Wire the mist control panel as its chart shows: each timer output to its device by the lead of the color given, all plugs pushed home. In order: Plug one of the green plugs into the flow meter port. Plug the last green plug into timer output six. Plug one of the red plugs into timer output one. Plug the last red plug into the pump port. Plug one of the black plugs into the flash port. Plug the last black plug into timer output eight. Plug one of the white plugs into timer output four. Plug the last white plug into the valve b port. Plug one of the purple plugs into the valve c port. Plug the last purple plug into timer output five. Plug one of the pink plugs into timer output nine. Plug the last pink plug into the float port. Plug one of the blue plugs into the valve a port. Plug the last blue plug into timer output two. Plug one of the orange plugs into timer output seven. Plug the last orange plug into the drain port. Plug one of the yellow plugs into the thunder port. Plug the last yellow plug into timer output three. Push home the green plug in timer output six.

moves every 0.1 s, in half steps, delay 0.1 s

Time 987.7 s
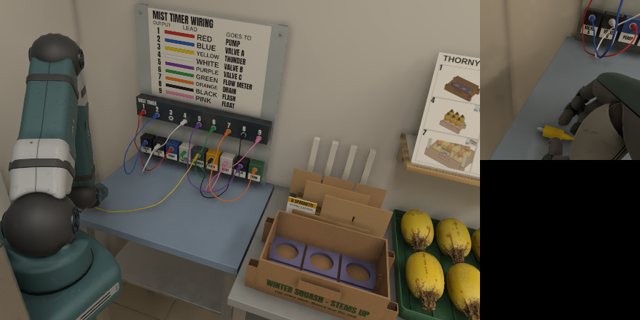C530 R395685477452585522541500591010t517530607i518565608m506544574e412554437

R505522513
R503522508
R501518504
hold
R502502499
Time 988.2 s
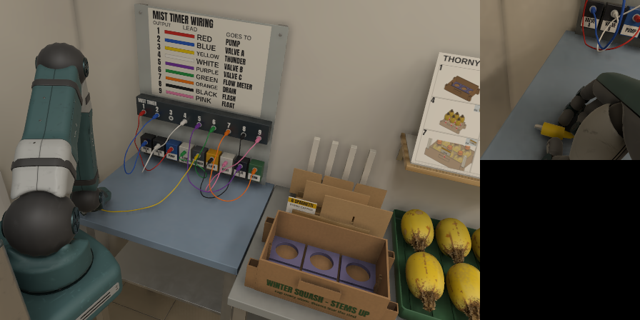C530 R396690479452585522542500591010t517530606i518565608m506544574e411559440

Rt500501500i500499500
Rt500505500i500495500
hold
Ri501495500
Ri501495500
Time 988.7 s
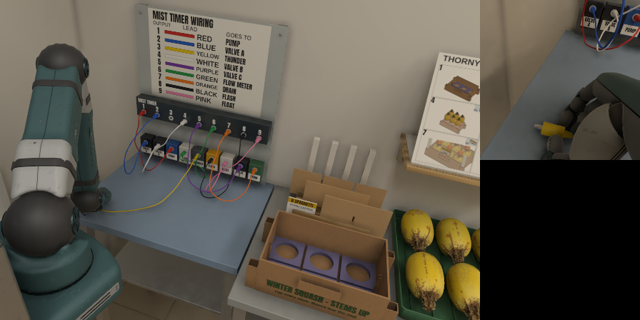C530 R396690479452585522542500591004t518533606i518561608m506544574e412559440

Rt500498500i500499500
Rt500506496i501493496m500500498
Rt501514493i502486492m500500497
Rt502515492i503486492m500500497
Rt501510495i500490495m500500497
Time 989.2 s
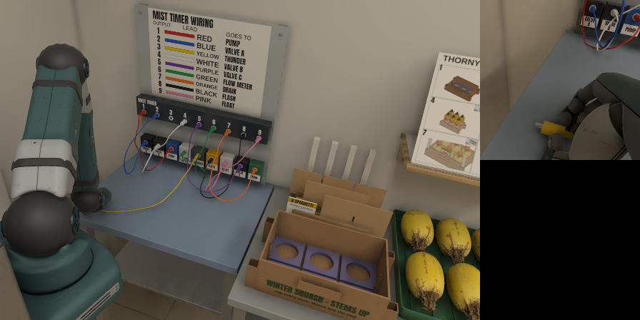C530 R396690479452585522542500591001t518534606i523557607m506544572e412559440

Rt501511494m500500497
Rt501507497i501493497m500500497
Rt500507497m500500497
Rt501509495i501491495m500500497
R499494498499502503500t501512494i502489494m500500497
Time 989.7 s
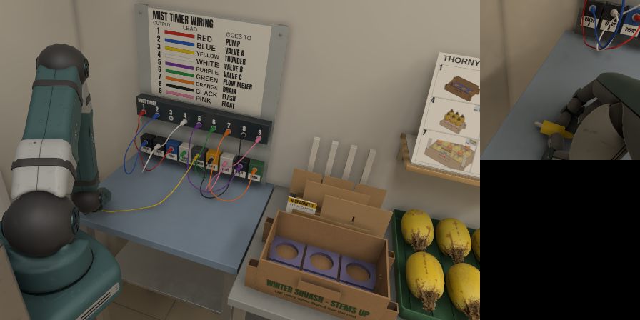C530 R396690479452585522542500591001t518535606i519557607m506544567e412559440

R500484494496506506500t501513492i501487492m500500497
R498468490491512512500t501509495i499491495
R500452487487518516500t502507496i496494497m500501498
R507446495485522518500
R515446507485526518500t502508495i499493496m500501499
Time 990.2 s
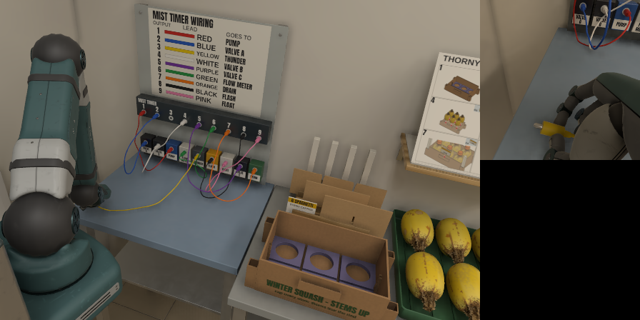C530 R396682477446581522551512585001t517534606i520557607m506544563e413548432

R526448518487528516500t502507496
R534450528487528516500t501508496
R538450535488530515500t501507496i501494497
R543450537488530515500t501508496i501493496
R543450537488532515500i501494497
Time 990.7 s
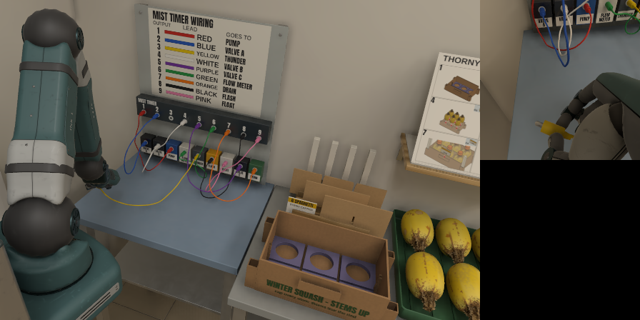C530 R403668484440575528569530566002t518534606i519557607m506545562e420536420

R543450536488532515500i502493496
R543448537488530513500t501510495i502491495
R543448537488530513500t501512494i502489494
R545448537490532514500t501514493i501488493
R545448537490532514500t502515491i502486491
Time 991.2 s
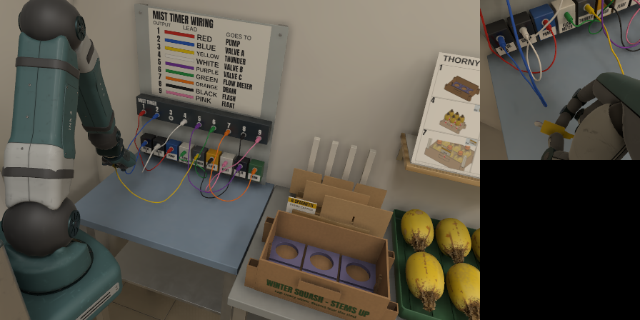C530 R415653494440570538579547539002t518534606i521557607m506545562e424531411

R543448537490532514500t502517490i499485490
R544448539490532514500t504517490
R544446539490532512500t504518489i503484490
R544446539490532512500
R544448539490532512500
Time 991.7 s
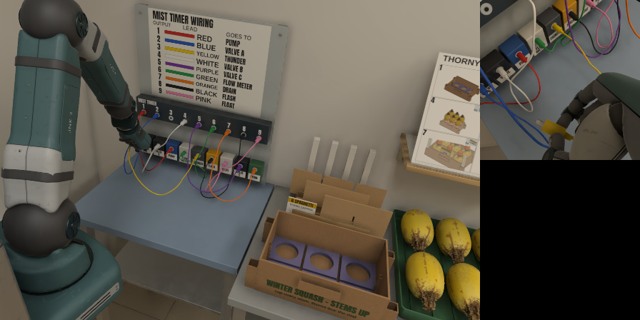C530 R426638505444567550579560509001t518535606i519557607m506545562e427529408

R545448541490532512500
R543460548491532512500
R543478559491532512500
R540504568493528509500
R534532575494522506500
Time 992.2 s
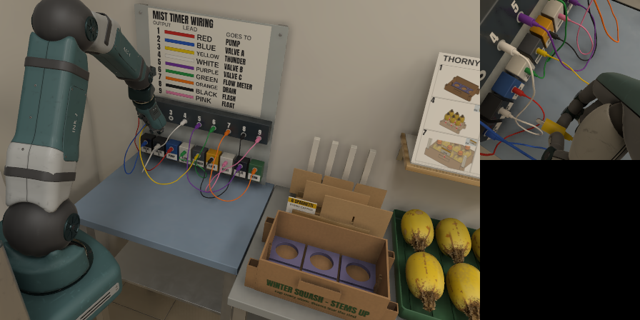C530 R438628520453566559570569479001t519535605i519557607m506545562e431534417

R529544573496516506500
R523540564497510503500
R518526551501506502500
R514514539503504501500t502518490
R509504524
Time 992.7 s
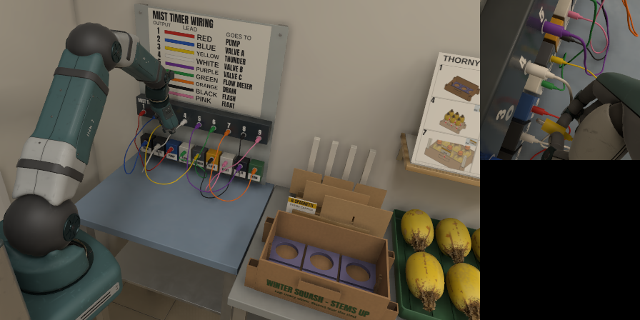C530 R445638537458566562564570469001t519535605i519557607m506545562e434547432

hold
R503498501
R502498499500500500500
hold
hold
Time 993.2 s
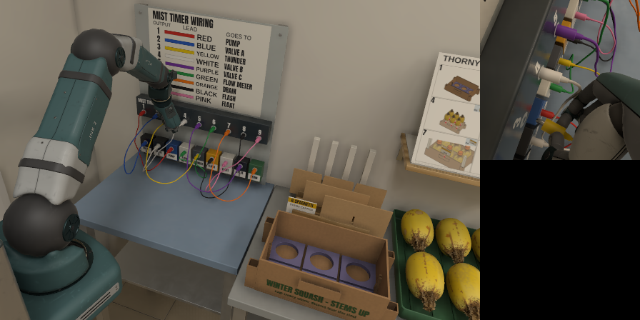C530 R446638539458566562564570469001t518535606i519557607m506545562e434548433

R497502510507506502500
R495502517511510502500
R497500516509506501500
R500500513
R503500509
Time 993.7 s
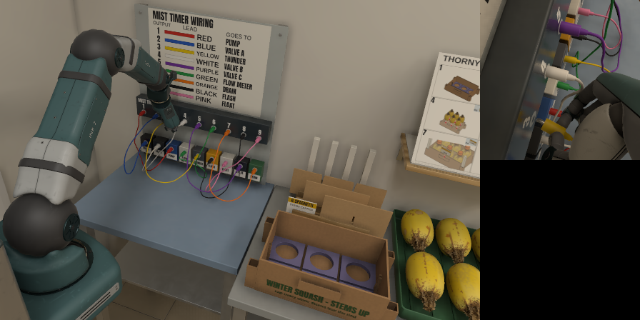C530 R445638543460561568562573470001t518535606i519557607m506545562e434549433

R503500509
R503498508500500500500
hold
R504498505500500500500
R506496504
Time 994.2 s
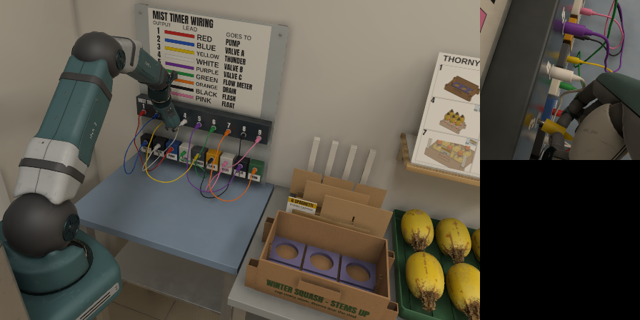C530 R445638543461562568561573469001t518535606i519557607m506545562e434550434

R508496504
R508496504
R508496504500500500500
R508494504
hold
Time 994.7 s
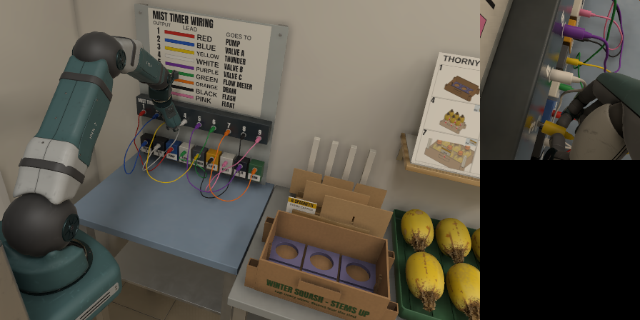C530 R446638543461562568561573469001t517535606i518557607m506545562e434550434

hold
hold
R508496505
R510494509
R510494511
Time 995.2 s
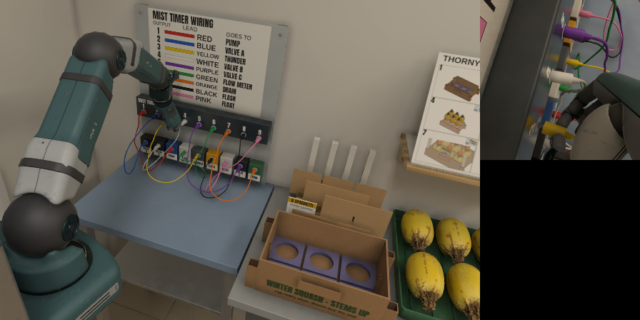C530 R447638543461562568561573469001t516535606i518557608m506545562e434550434

R512494515502500499500
R511494517
R509496518
R509496518
hold
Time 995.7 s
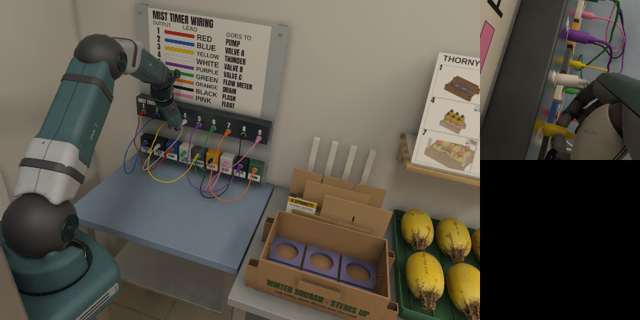C530 R448637545462561569561573469001t515535606i518557608m506545562e435551435

hold
R503496503
R501496497t505518490i504483489
Rt504513493i503488493m500499503
Rt502504497i501498497m500498507
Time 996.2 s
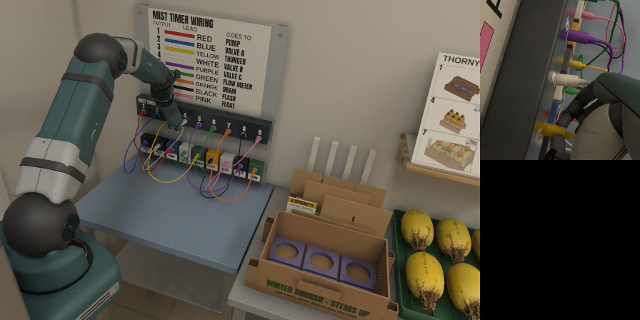C530 R448637545462561569561573469001t516535606i518557608m506545562e435551435

Rt501497500i499505499m500500508
Rt501496501i499506500m500500508
Rt501496501i499505501
R501498497
R497498486i500502500m500500502
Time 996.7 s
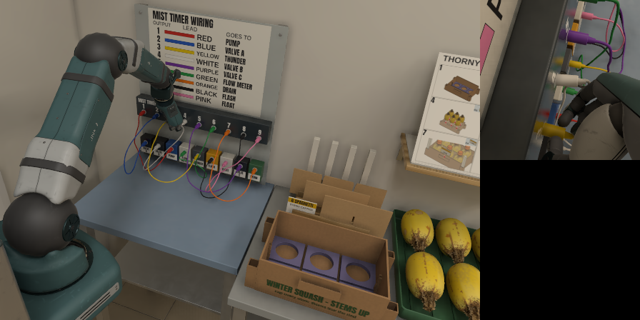C530 R448637545462561569561573469008t518531607i518563608m506543573e435550434

R494496472t500500499m500500501
R496490461
R500482453t500501500i500499500
R496470448498500501500
R490462444
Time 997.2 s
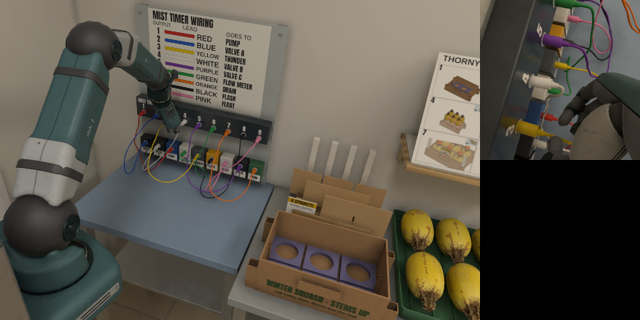C530 R447634535462561569561573469008t518531606i518564608m506543574e434544428

R486452433i500499500
R485448423
R498458413498502501500
R516474409498506501500
R534490411498508501500
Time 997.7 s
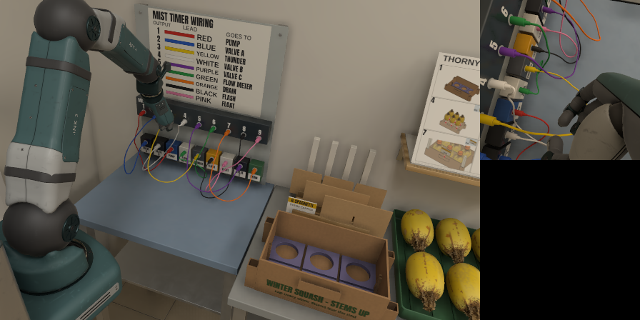C530 R446622512463561570560573468007t518532607i518563608m506543574e431528406

R544502411498512501500
R550508414500514500500
R552510415500516500500
R554510414498516501500
R556510414498518501500
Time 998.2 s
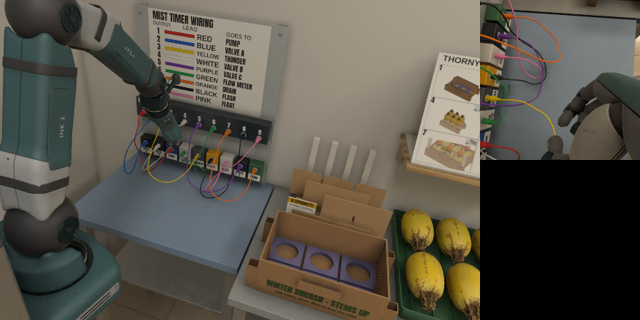C530 R457623491472561574556573461007t518532607i518563608m506543574e431523392

R556510414498520501500
R554510414498520501500
R553510419498520501500
R550510426500518500500
R537508444500514500500
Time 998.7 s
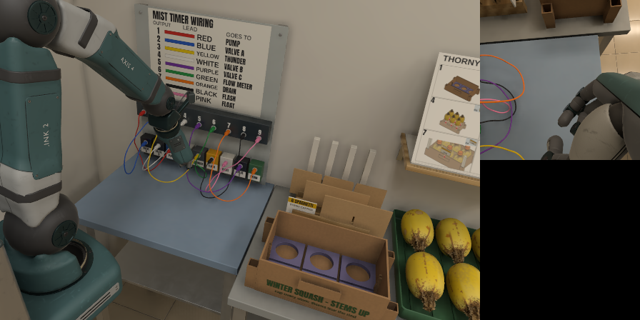C530 R472626467487561578547573451007t518532607i518563608m506543574e429520377

R527504463498510501500
R517502481
hold
hold
hold
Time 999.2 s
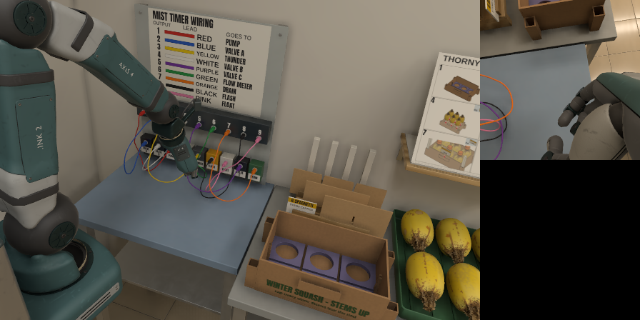C530 R476627462490562578545573448007t518532607i518563608m506543574e428520376

hold
R502500499
R502500499
R504500499
hold
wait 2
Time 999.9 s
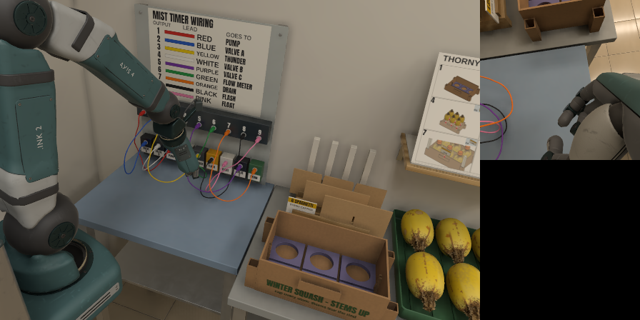C530 R476627462490562578545573448007t518532607i518563608m506543574e428520376

R502498518500498500500t500498500i500501500
R504494541500494500500
R509492565499490498500
R510490586499488498500
R510488598501486497500
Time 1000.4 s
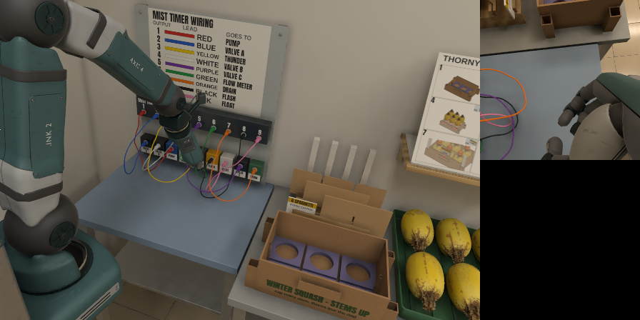C530 R478625472486562577548572450009t518530607i518564608m506543574e431521381

R512488602501486497500
R512492604499488498500
R514498603501490497500
R517512598501490497500
R518528589501492497500
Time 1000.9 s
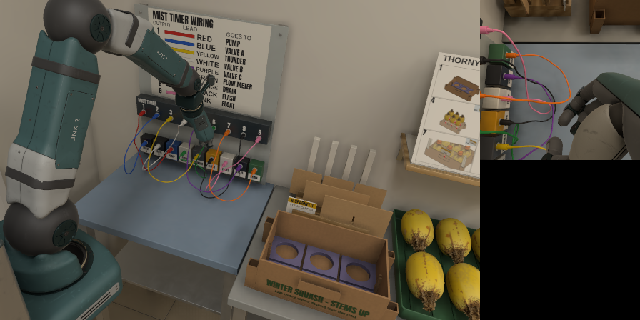C530 R482625503478563574555571456009t518530607i518564608m506543574e441529405

R519540580
R519546570502498499500
R517538551502498499500
R512526532
R507512512
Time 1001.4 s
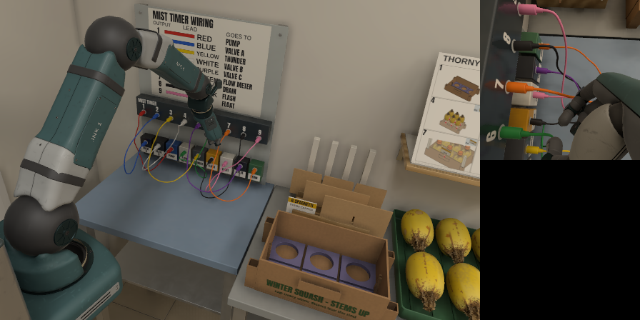C530 R486634519476563573557571458009t518530607i518564608m506543574e447539419

R503502503
hold
hold
R499504509500498500500
R499510520
R499512526500498500500
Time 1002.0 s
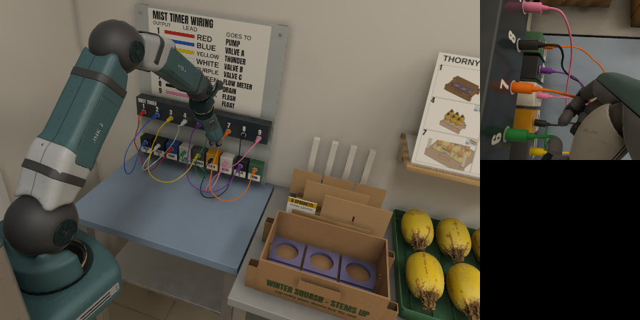C530 R486635521476563574557571458009t518530607i518564608m506543574e448541421

R499510526500498500500
R501508527
R507502530
R508500527
R506500521
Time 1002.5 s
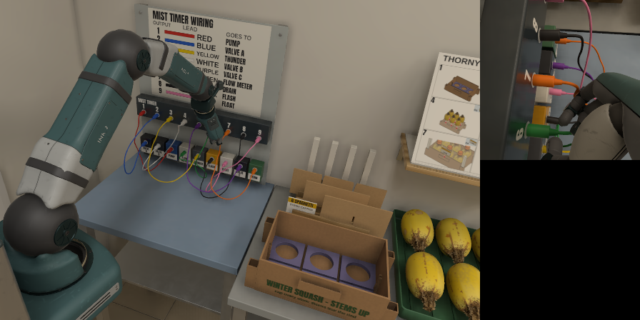C530 R487638529475563573558571459009t518530607i518564608m506543574e449548428

R505498513
hold
hold
Rt500505500i501495500
hold
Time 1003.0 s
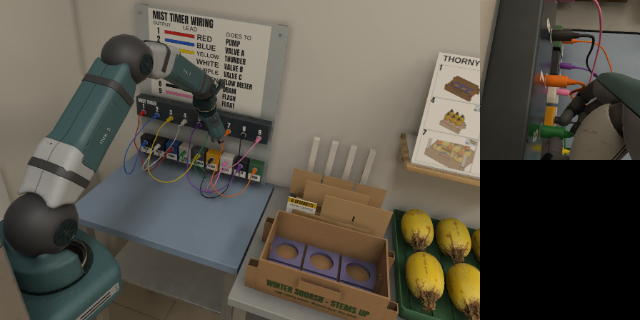C530 R488638531475563574557571459008t518531607i518563608m506543574e450549429

Ri501495500
Rt500498500i501495500
Ri501495500
Rt500502498i500496498
Rt501511495i502490494m500500497
Rt502518491i503484490
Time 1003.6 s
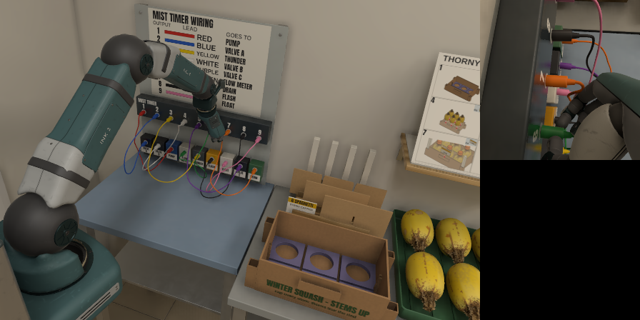C530 R488638531475563574557571459003t517532606i518557608m506543574e450549429

Rt502519490i503483489m500500497
R503500501t502519489m500500497
R503500503t502520489m500500497
R505500507i503483489m500500497
R505502509500498500500m500500497
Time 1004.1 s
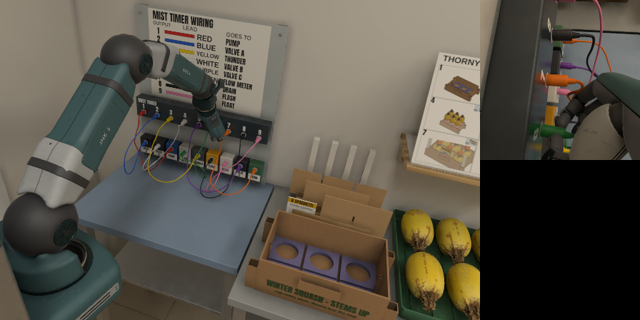C530 R487637531475563574558571459002t518534607i519557608m506544569e450549429

R507502512
R505502513m500500497
hold
R504502511
Rm500501498
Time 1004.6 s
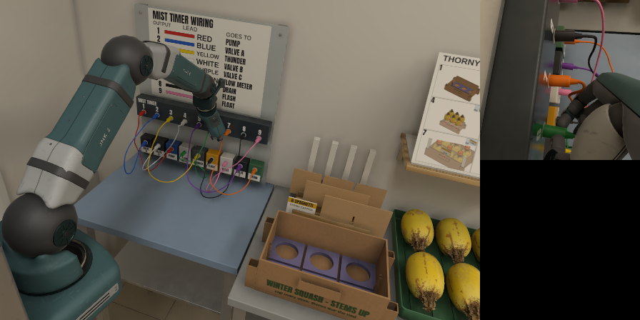C530 R488637532475563574558571459001t516534606i518557608m507544564e450549429

hold
hold
R503502503
R501502497
R499502496t504514492i503488492m500500502
Rt502505498i501498497m500499507
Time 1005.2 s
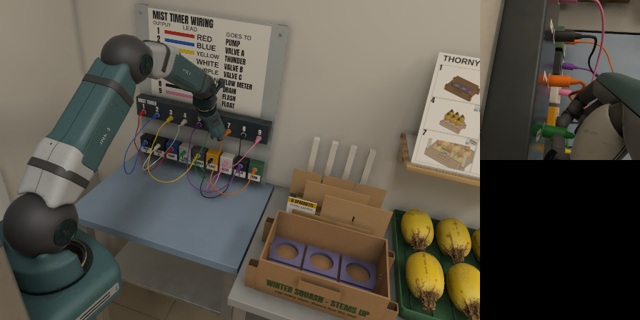C530 R488637532475562574558571460002t516534607i518557608m507545563e450549429

Rt501498501i499505500m500498508
Rt500497501i499506500m500500505
Rt500497501i499506501m500500502
Rt501498499m500500502
Ri500503500m500500502
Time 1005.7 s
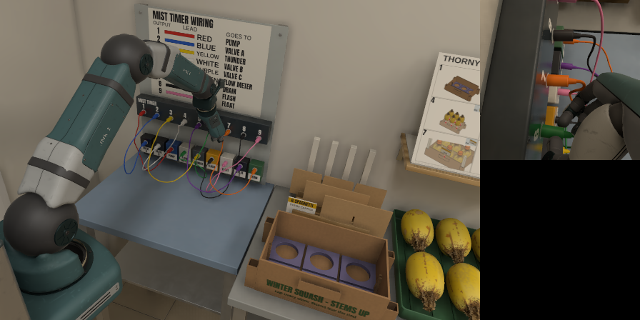C530 R488638531475563574558571459008t517531608i518563608m507543571e450549429

R501500497t500500499m500500503
R496500484i500500499
R492498471
R494490460500500500500i500498500
R496482455498502501500
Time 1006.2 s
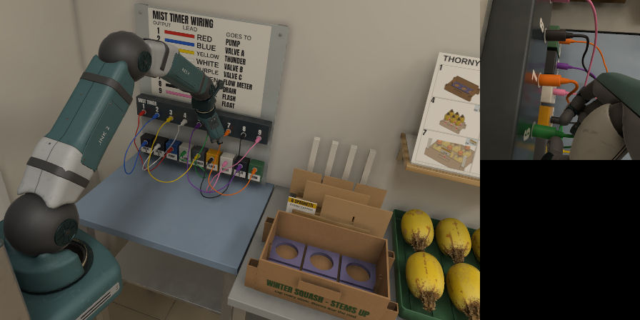C530 R486637527475563574558571460008t517531606i518565607m507543574e448544425

R494470449
R490460442500502500500
R484450431500502500500
R480446422498502501500
R488448415498504501500
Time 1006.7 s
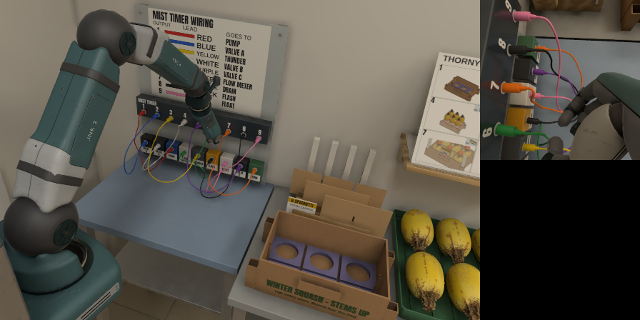C530 R484627511477563574557571458008t517531606i518563608m507543574e443531409

R498454411498508501500
R505460409498510501500
R513466406498510501500
R516470409498512501500
R516474420498512501500
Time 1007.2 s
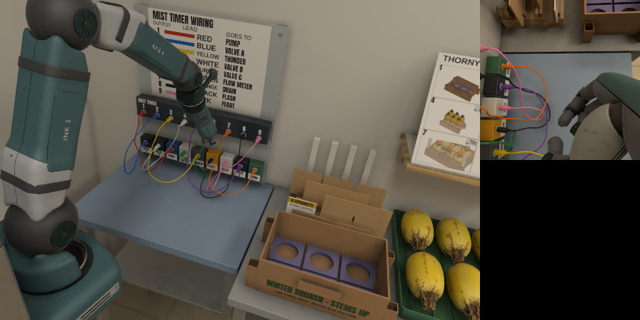C530 R484615486483563576553571453008t517531606i518563608m507543574e435522388

R514482440500510500500
R511490460500506500500
R506496481
R504498494
hold
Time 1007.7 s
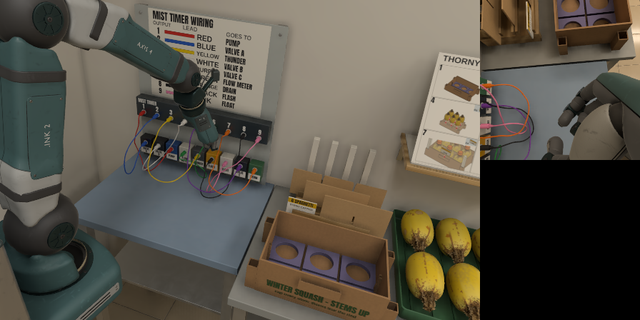C530 R486612474488563577551571450008t517531606i518563608m507543574e432521380

hold
hold
hold
hold
hold
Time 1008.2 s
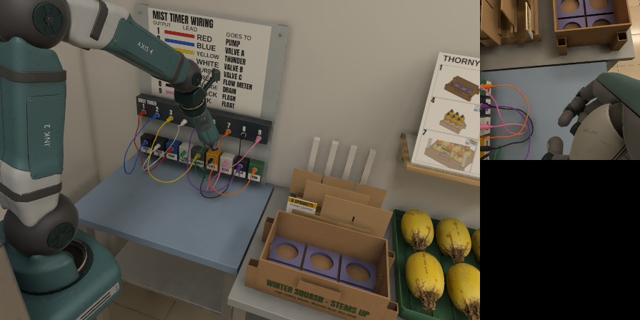C530 R487612474488563577550570450008t517531606i518563608m507543574e432521381

hold
hold
hold
hold
hold
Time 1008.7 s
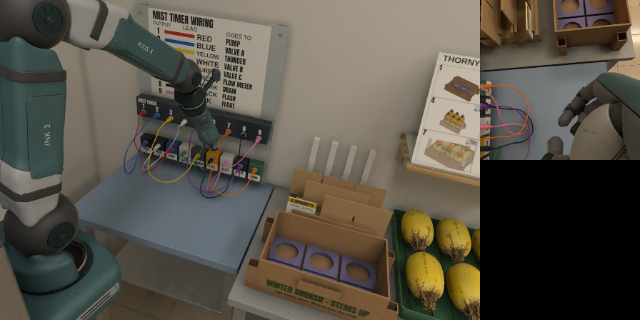C530 R487612474488563577550570450008t517531606i518563608m507543574e432521381

done
